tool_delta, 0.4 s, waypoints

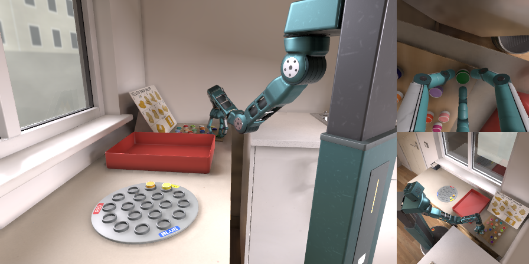R 108 386 1311, 0 100 0, -36 0 -93, 37, tips 0 -27 152, 23 13 152, -23 13 152. Base. Camera 1239, 0 27 96, 100 1 0

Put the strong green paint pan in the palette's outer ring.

R500500505500500500501t500500500i500500500m500500500 B500500500
